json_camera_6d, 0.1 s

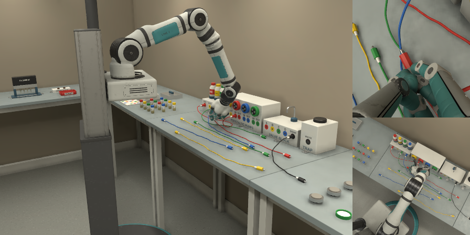R 213 6 1938, -28 59 75, 38 79 -48, 20, tips 0 30 91, 10 -1 148, -4 -9 128, 7 -12 110, -8 -2 147. Base. Camera 578, -3 -96 -27
{"arm": {"position": [0.213, 0.006, 1.938], "rotation": [0.880, -0.152, 0.450, 0.380, 0.792, -0.478], "gripper": 0.020, "thumb": [0.000, 0.030, 0.091], "index": [0.010, -0.001, 0.148], "middle": [-0.004, -0.009, 0.128], "ring": [0.007, -0.012, 0.110], "little": [-0.008, -0.002, 0.147]}, "base": [0.000, 0.000, 0.000]}

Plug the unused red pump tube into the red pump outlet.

{"arm": {"position": [0.213, 0.003, 1.936], "rotation": [0.880, -0.150, 0.450, 0.379, 0.792, -0.478], "gripper": 0.024, "thumb": [0.000, 0.028, 0.098], "index": [0.003, 0.000, 0.144], "middle": [-0.009, -0.012, 0.120], "ring": [0.011, -0.014, 0.102], "little": [-0.003, -0.001, 0.144]}, "base": [0.000, 0.000, 0.000]}
